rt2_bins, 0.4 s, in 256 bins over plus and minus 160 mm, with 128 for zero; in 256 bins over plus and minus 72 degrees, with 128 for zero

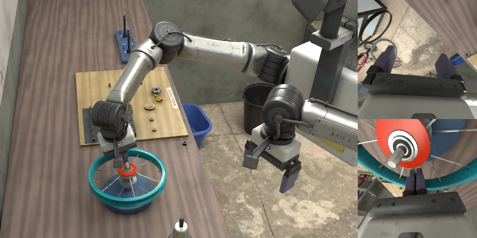R 602 -290 936, -22 -1 -97, 91 -36 -21, 2. L 500 136 1140, 0 0 -100, 0 -100 0, 94. Base. Camera 1157 561 1830, -54 -60 -60, -77 64 5

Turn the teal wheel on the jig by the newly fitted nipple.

0 108 145 128 140 149 86 254 128 128 128 128 128 128 0 128 128 128
